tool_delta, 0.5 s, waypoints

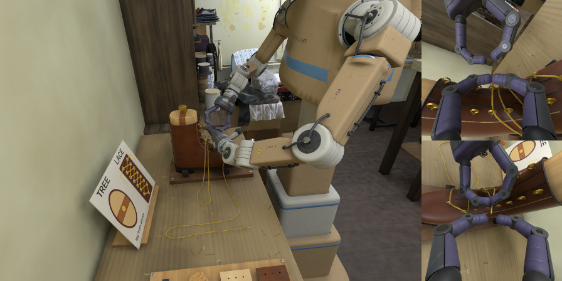R -15 468 876, -49 62 -62, -83 -55 11, 12, tips 0 -14 130, 0 14 131. L -22 475 854, -34 15 93, 48 88 4, 0, tips 0 8 131, 0 -6 132. Base. Camera 642, -2 51 86, 100 5 0

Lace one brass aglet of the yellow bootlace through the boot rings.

R507512511479541445501t500499500i500500500 L496490485514451516500t500493495i500512493 B500500500
